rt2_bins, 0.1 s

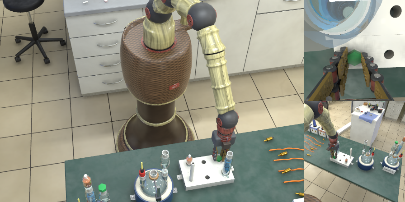R 666 -36 55, -1 0 -100, -31 -95 1, 24. Camera 1405 -765 1568, -59 31 -75, 48 88 -1

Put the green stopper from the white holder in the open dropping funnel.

0 128 127 141 128 128 128 255
